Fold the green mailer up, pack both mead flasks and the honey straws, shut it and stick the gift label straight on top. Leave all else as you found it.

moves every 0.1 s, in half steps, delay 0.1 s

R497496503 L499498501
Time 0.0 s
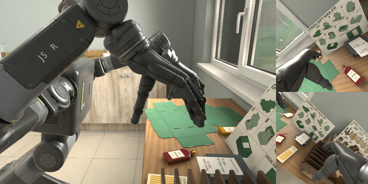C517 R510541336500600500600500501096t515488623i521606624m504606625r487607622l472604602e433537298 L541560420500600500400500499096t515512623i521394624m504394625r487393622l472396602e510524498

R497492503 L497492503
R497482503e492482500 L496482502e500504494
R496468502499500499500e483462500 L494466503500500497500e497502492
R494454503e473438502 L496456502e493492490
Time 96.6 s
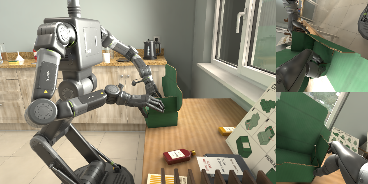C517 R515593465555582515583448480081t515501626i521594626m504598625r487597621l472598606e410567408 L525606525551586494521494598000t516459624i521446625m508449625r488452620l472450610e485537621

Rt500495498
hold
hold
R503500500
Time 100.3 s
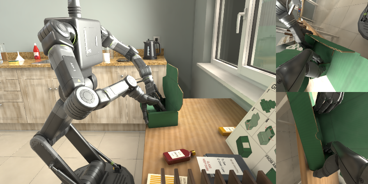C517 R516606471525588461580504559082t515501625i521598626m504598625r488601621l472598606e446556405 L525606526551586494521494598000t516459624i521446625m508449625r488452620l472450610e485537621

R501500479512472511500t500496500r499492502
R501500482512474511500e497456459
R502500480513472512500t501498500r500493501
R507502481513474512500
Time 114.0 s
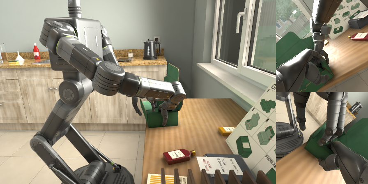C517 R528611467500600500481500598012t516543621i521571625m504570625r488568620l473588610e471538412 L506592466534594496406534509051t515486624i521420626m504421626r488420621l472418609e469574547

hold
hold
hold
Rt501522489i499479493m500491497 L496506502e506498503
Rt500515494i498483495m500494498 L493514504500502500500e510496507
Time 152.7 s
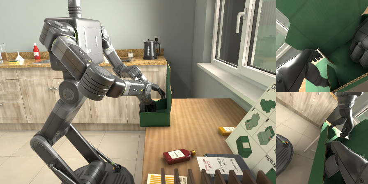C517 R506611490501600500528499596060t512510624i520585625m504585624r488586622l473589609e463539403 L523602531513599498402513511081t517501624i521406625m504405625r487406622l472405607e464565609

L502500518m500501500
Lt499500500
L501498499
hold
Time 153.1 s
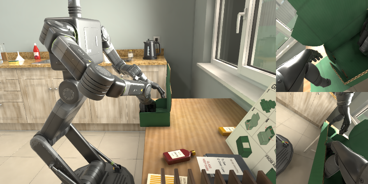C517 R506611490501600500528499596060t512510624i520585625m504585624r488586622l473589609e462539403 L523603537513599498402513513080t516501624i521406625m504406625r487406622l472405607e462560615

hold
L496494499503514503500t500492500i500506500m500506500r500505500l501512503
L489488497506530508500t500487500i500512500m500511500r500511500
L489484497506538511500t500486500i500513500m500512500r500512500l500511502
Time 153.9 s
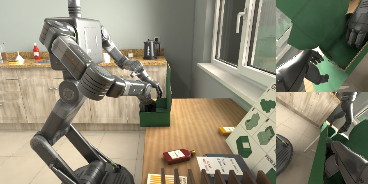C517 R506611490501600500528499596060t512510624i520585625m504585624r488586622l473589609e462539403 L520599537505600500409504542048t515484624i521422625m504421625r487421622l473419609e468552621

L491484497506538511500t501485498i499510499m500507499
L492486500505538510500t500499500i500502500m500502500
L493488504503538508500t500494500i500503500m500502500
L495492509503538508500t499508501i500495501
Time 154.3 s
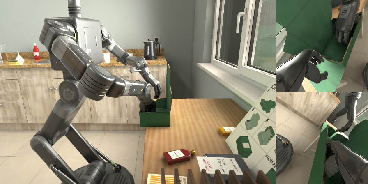C517 R506611490501600500528499596060t512510624i520585625m504585624r488586622l473589609e462539403 L517596537497600505426495567037t516477624i521427625m504423625r487422622l473421609e473543625

L495494511503538506500i500497500
L493498516500538503500
L494502521499540501500t500502500
L496506524499540501500
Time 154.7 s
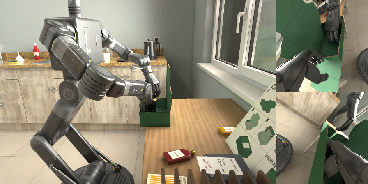C517 R506611490501600500528499596060t512510624i520585625m504585624r488586622l473589609e462539403 L516595540495600507448492585045t515483624i521423625m504424625r487422622l473421609e474536629

L496506527497538500500
L498508528496538499500
L497510530496540499500
L497510530494540497500
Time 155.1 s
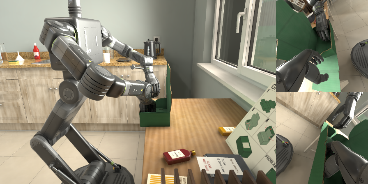C517 R506611490501600500528499596060t512510624i520584625m504585624r488586622l473589609e462539403 L515597546498600506473494596045t515483624i521423625m504424625r487422622l473421609e473531632

L495510534491538497500
L490514540484534499500
L487516546477530498500
L482516549470520497500
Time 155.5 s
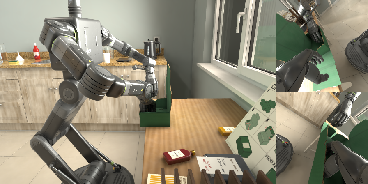C517 R506611490501600500528499596060t512510624i520584625m504585624r488586622l473589609e462539403 L514599552500600500496500600045t515483624i521423625m504424625r487422622l473421609e471528634

L479516552465512497500
L476518552462506500500
L479516546463502498500
L488510527476500499500
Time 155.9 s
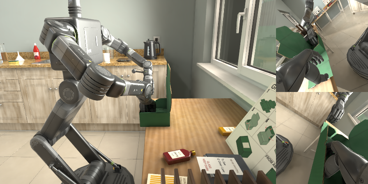C517 R506611490501600500528499596060t512509624i520584625m504585624r488586622l473589609e462539403 L510603562501597476507524597045t515483624i521423625m504424625r487423622l473421609e463524639

hold
hold
hold
hold
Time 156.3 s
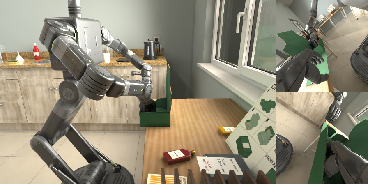C517 R506611490501600500528499596060t512509624i520584625m504584624r488586622l473589609e462539403 L508604565501594466507534594045t515483624i521423625m504424625r487423622l473421609e461524640

hold
hold
L497498497
hold
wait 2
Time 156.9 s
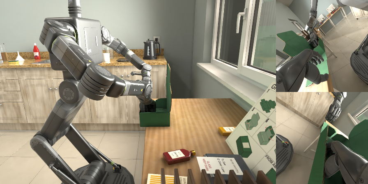C517 R506611490501600500528499596060t512509624i520584625m504584624r488586622l473589609e462539403 L508604565501594466507534594045t515483624i521423625m504424625r487423622l473421609e461524640

L491506519484502499500
L481516534469500498500
L477526542462496497500e463538498
L480532536463490495500e454560490
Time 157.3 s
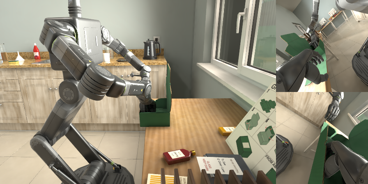C517 R506611490501600500528499596060t512509624i520584625m504584624r488586622l473589609e462539403 L505606569502588453507546588045t515483624i521423625m504424625r487423622l473421609e457528640

L482542530464484494500e444578480
L486550520469478492500e438588469
L489556512474474492500e435592458
L493558504477470492500e436592445
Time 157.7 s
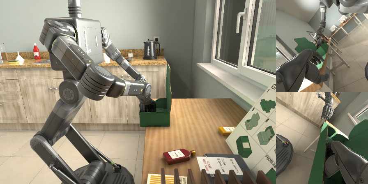C517 R506611490501600500528499596060t512509624i520584625m504584624r488586622l473589609e462539403 L503613574512576436502565576045t515483624i521423625m504424625r487423622l473421609e448540636

L494560497479468494500e442588437
L494556486481470493500e452578435
L493534466487478496500e456556447
L492514451496486499500e455534463
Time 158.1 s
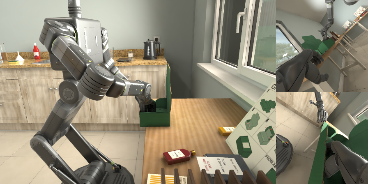C517 R506611490502600500528499596060t512509624i520584625m504584624r488586622l473589609e462539403 L502625574530563429491576564045t515483624i521423625m504424625r487423622l473419609e436558624

L494494448500494503500l500506501e460516478
L496476458l500508501e464504491
L500454465504508504500l501507501e473494502
Ri501504501 L509436479507516504500r500496500l501501500e486484515
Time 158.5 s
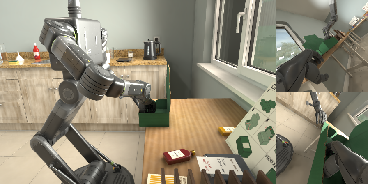C517 R505611490501600500528499596060t514507624i520581625m504583624r488586622l473589609e462539403 L500624566536561429486579560045t515483624i521423625m504424625r487426621l472422609e427563618

L518428481510526507500r500495500l502495500e515478525
L529426475513534510500l503493500
L544424470516538512500l503493499
L554428466519536512500r499498501l502495499
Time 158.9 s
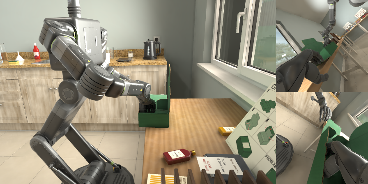C517 R505611490501600501529499596061t515507624i520583625m504585625r488586622l473589609e462539403 L503611562523566428493575566045t515483624i521423625m504424625r488422621l472423610e429559622

L551432460526530511500
L544438456530526509500
L536442454534522508500
L531450455533518506500r498498501
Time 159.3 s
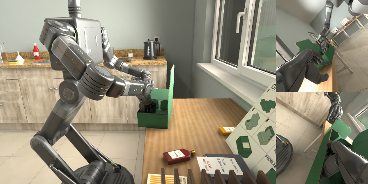C517 R506611490501600500529499596063t515508624i519585625m504585625r488586622l473589609e462539403 L511598556503578437503563578045t515483624i521423625m504424625r488423622l474420609e447552629

L520468470523510505500e552472506
Ll499499500
R491518495497498503500 L503496497503500500500r498500500
L501496499
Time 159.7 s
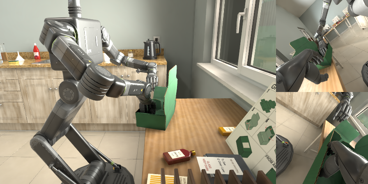C517 R506611490501600500529499596063t516508624i519586625m504585625r488586622l473589609e462539403 L515592551495586450508550586045t515483624i521423625m504424625r488421622l473420609e457546630

Ll500499500
Lr499500499
Lr499501499l500499500
Li500509501m500510501r500512500l500499500
Li501512499m500516495r498508503
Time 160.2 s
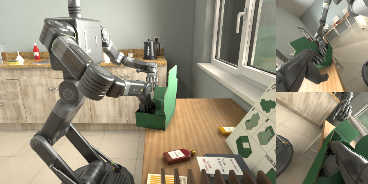C517 R506611490500600501529499596063t516508624i519586625m504585625r488586622l473589609e462539403 L515592551495586450508550586043t515483624i521424625m504425625r487424622l473421609e457546630

Li501513499m500516495r498506503l500499500
Li500514497m500516493r498497502l500499500
Li499513498m500513495r499494501l501500500
Li499512497m501512495
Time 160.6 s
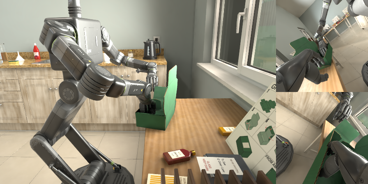C517 R506611490500600501529499596063t516508624i519586625m504585625r488586622l473589609e462539403 L515592551495586450508550586024t515483624i521442623m504446619r486430624l472420609e457546630

Li499512496m501511495r499501500l500499500
hold
hold
hold
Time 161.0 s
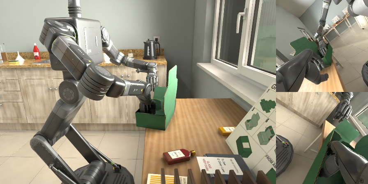C517 R506611490500600501529499596063t516508624i519586625m504585625r488586622l473589609e462539403 L515592551495586450508550586013t515483624i520454620m505457614r486431624l472420609e457546630

Li500501500
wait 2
L504500501499516501500
L509502505499532501500
L514502505496540502500
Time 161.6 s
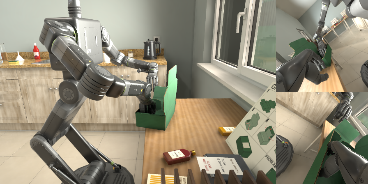C517 R506611490500600501529499596063t516508624i519586625m504585625r488586622l473589609e462539403 L515592552492586449514551585012t515483624i520455620m505457614r486431624l472420609e458547629

L517502502497540503500r500502500l501499500
L518504501497540503500r500504500
L521502501499538501500r500505500
L523502497497530503500r499504500
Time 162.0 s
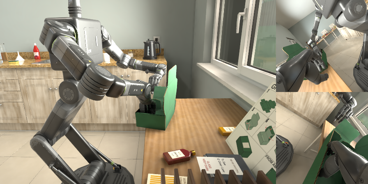C517 R506611490500600501529499596063t516508624i519586625m504585625r488586622l473589609e462539403 L519593553475584451538555574012t515483624i520455620m505457614r486434624l472420610e474552617

L524502492499520501500
L527500487499510501500
L528498485
L518498490
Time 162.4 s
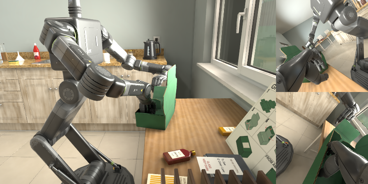C517 R506611490501600501529499596063t516508624i519586625m504585624r488586622l473589609e462539403 L523593551470582452544557570012t515483624i520455620m505457614r485437624l472420610e480553611

hold
hold
hold
L514498494t500494500i501475506m499477511r501492498l501508499
L529498489t500499500i501469506m499471511r501490498l501503500
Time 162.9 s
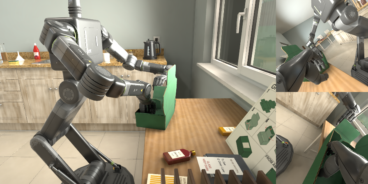C517 R506611490501600501529499596063t516508624i519586625m504585624r488586622l473589609e462539403 L525593551470583452544556570012t515483624i520455620m505457614r485437624l472420610e483553609

L536498482503496497500t500501500
L535498481506492497500m500486503r501490499l501496500
L532496481506488497500i500496500m500488501r501494499l500497500
L528494482504486498500m500489501
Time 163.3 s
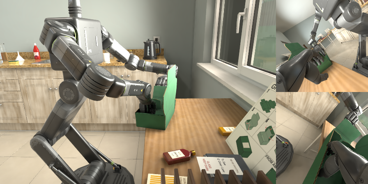C517 R506611490501600501529499596063t516508624i520586625m504585624r488586622l473589609e462539403 L532593548472584453542555572042t515483624i521424626m504428625r487425622l473422609e488552604

L524494484504486498500
L521492484506486497500
L515490484507488496500
L511492486507490496500m499500500
